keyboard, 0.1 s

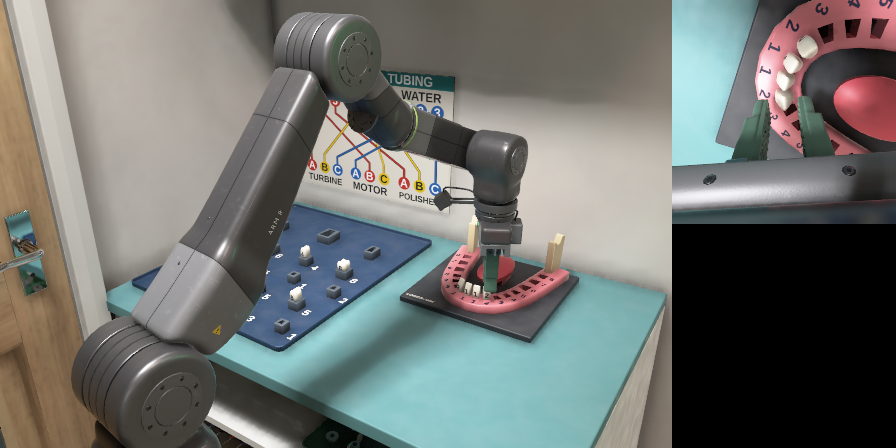R 248 527 952, 0 100 0, 16 0 99, 23. Base. Camera 595, -1 40 92, 100 4 0

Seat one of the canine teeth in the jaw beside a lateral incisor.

> a13 r9 w1 e1
